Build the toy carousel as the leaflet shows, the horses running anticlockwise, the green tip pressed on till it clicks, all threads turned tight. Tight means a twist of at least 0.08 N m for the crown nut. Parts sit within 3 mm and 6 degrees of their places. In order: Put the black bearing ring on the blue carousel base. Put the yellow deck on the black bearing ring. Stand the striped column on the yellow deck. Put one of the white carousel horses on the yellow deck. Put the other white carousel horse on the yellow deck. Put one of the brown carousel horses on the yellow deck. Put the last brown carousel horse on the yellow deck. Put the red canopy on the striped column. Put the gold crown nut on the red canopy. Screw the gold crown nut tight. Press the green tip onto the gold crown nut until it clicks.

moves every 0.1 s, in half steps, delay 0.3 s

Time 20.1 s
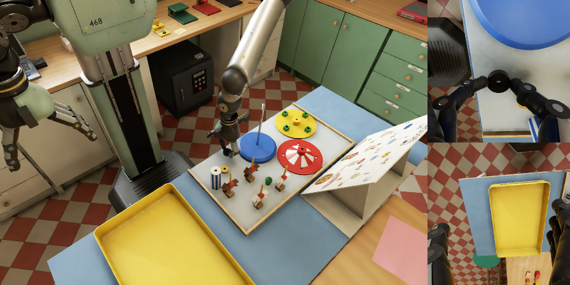C550 R414606335500600500579500562126t500425645i523574647m500574647r477574647e342524345 L510692402500600500553499415026t500523645i523407637m500479647r477407637e543575451

hold
L500496503500498500500i500500499r500501500
L503484500500490500500i500501501e500488497
L509466497500478500500
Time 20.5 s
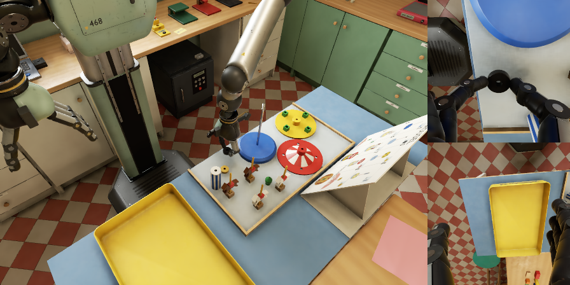C550 R414606335500600500579500562126t500425645i523574647m500574647r477574647e342524345 L510691402500600500553500415026t500523645i523408638m500479647r477409638e543575451

L520444492500464500500
L534428489500450500500i500500499m500506498
L551420486500440500500
L568422486500436500500
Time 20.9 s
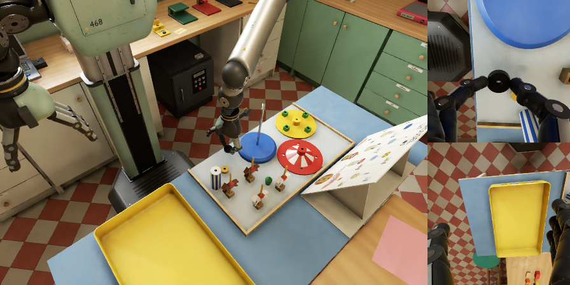C550 R414606335500600500579500562126t500425645i523574647m500574647r477574647e342524345 L512684401500600500566500425026t500523645i523408638m500479647r477410638e544571452

L584434488500438500500i500500501
L595448491500440500500e505472523
L600470494500446500500e503486514
L605490498501454499500i500498498e503502509
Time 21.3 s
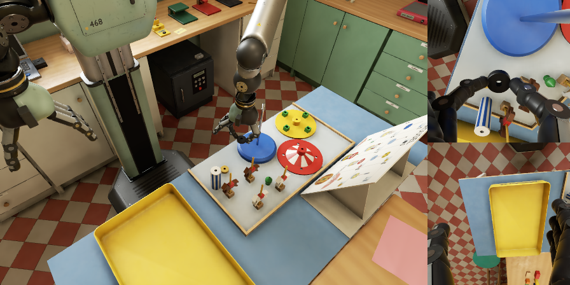C550 R414606335500600500579500562126t500425645i523574647m500574647r477574647e342524345 L526668397500600499593500463026t500523645i523408637m500479647r477410638e547564460

L606510505501468499500i500496497e503512506
L603526508499482499500e501518501
L599540509e500522492
L593548512
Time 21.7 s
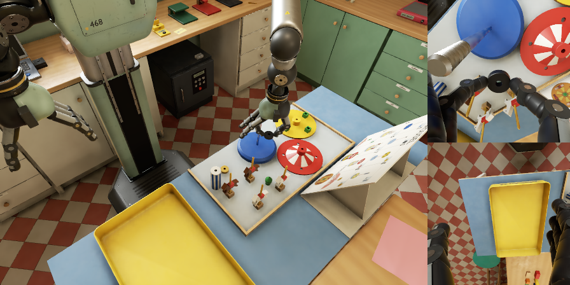C550 R414606335500600500579500562126t500425645i523574647m500574647r477574647e342524345 L549665397500600500600500497026t500523645i523408638m500479647r477410638e548563463

L583556513
L571558515
L548546509
L527534507
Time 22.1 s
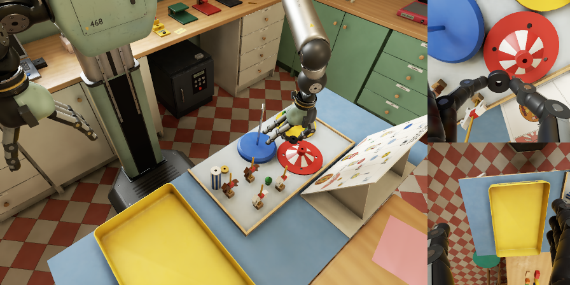C550 R415606335500600500579500562126t500425645i523574647m500574647r477574647e342524345 L570676399500600500600500500026t500523645i523405635m500479647r477410638e548569461

L511516506
hold
hold
hold
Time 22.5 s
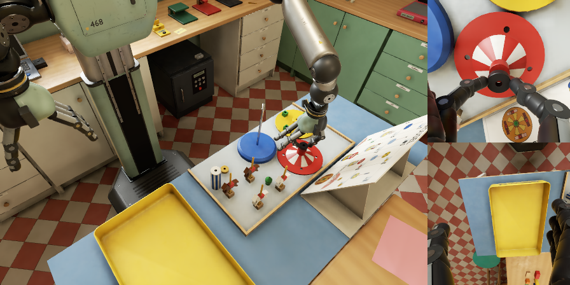C550 R415606335500600500579500562126t500425645i523574647m500574647r477574647e342524345 L577684400500600500600500500026t500523645i523405635m500479647r477410638e546575457

hold
hold
L497498500
hold
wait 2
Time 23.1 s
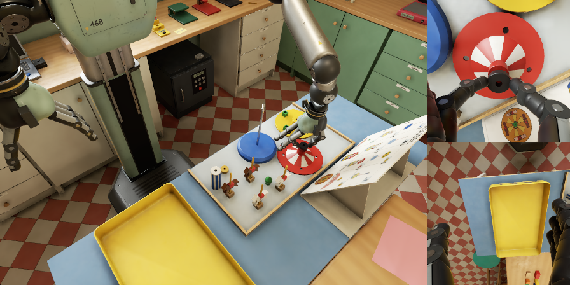C550 R415606335500600500579500562126t500425645i523574647m500574647r477574647e342524345 L577684400500600500600500500026t500523645i523405635m500479647r477410638e546574458

L497504503
L499510504
L499512504
L499512504499500499500t500497499m500504499
Lt500499500m500501500
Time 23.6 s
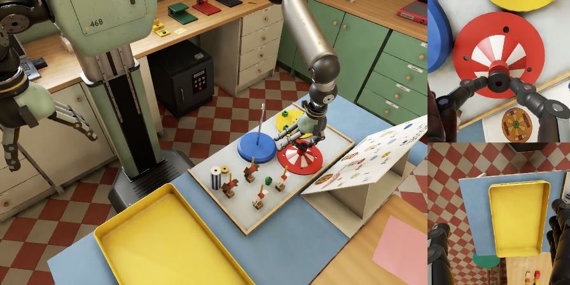C550 R414606335500600500579500562126t500425645i523574647m500574647r477574647e342524345 L577685400500600500600500500026t500523645i523405635m500479647r477410638e546575457

Lt500501500m500499500
L497500503
L497500503t500501500m500499500
Lt500501500m500499500
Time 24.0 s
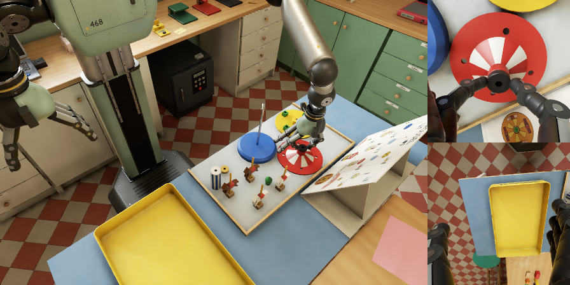C550 R414606335500600500579500562126t500425645i523574647m500574647r477574647e342524345 L577687400501600499600499500027t500523645i523405635m500478647r477410638e546576458

Lt500503500m500497500
Lt500506500i500498498m500494500r500496497
Li500495496r500492495
Lr500492494
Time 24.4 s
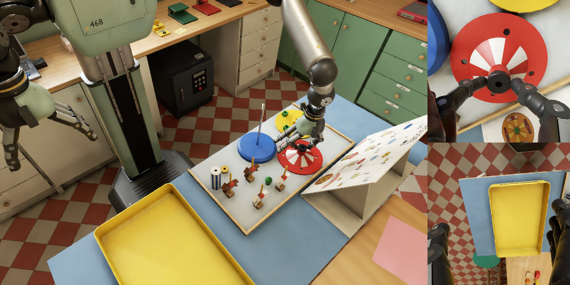C550 R414606335500600500579500562126t500425645i523574647m500574647r477574647e342524345 L577687400501600499600499500029t500525645i523405635m500477647r477410638e546576458

Li500496497r500493495
Li500496496r500495496
L499498501497500500500i500497497
L499500504482500501500
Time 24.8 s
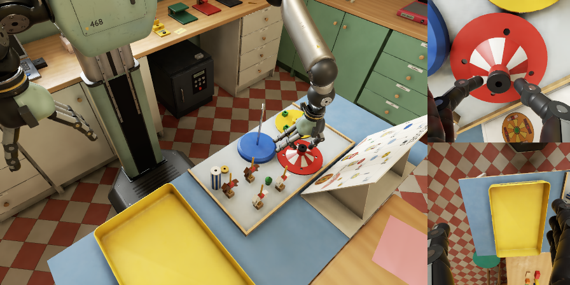C550 R414606335500600500579500562126t500425645i523574647m500574647r477574647e342524345 L577687400501600499600499500040t500530646i523401633m500472647r477402633e546576458

L499502507463500503500
L500504514446498505500i500499499
L500502511439498507500
L500500511443498505500
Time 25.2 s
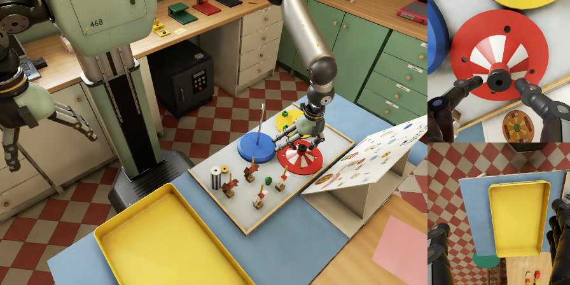C550 R414606335500600500579500562126t500425645i523574647m500574647r477574647e342524345 L577688400500599490600500500041t500530645i523398630m500471647r477398629e549576469

L500500506455500502500
L499500504473500501500
hold
hold
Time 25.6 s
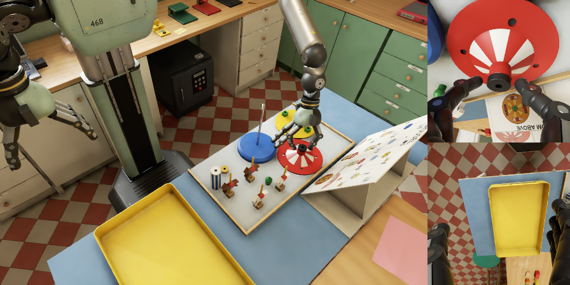C550 R415605336500600500579500562126t500425645i523574647m500574647r477574647e342524345 L577688401497588452600504501041t500530645i523398629m500471647r477398629e551582493

hold
hold
hold
hold
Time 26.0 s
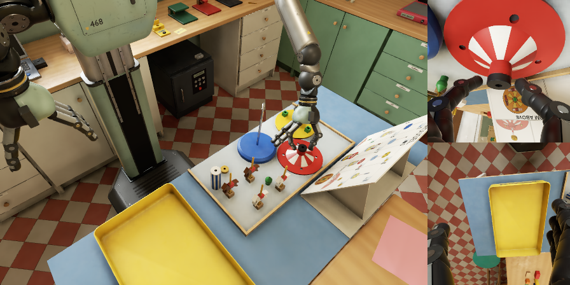C550 R415606335500600500579500562126t500425645i523574647m500574647r477574647e342524345 L577688401497584446600504500041t500530645i523398629m500471647r477398629e550582495

L499498501
hold
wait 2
Lt500497500m500502500
L499496499t500494500m500505500
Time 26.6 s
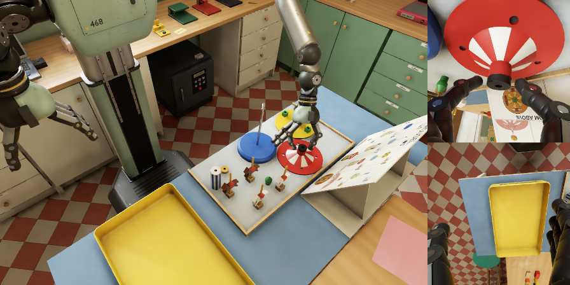C550 R415606336500600500579500562126t500425645i523574647m500574647r477574647e342524345 L577688402497584446600504500040t500530645i523398629m500472647r477398629e550582496

Lm500506500
Lt500494500m500505500
Lt500494500m500505500
Lt500494500m500505500
Lt500498499m500501499
Lt500496498i500501501m500506498
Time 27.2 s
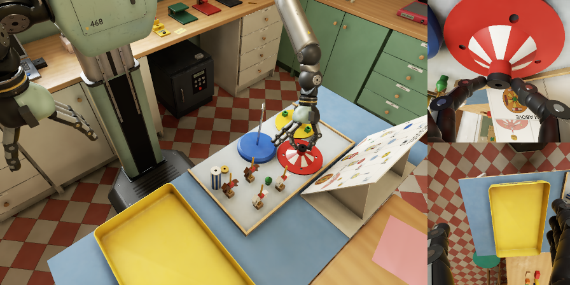C550 R415606336500600500579500562126t500425645i523574647m500574647r477574647e342524345 L577688401497584446600504500028t500524646i523398629m500477647r477398629e550582495

Lt500493497i500505504m500512496r500504503
Li500506505r500508506
L499496501i500506505r500506505
L497480500i500506505r500506505
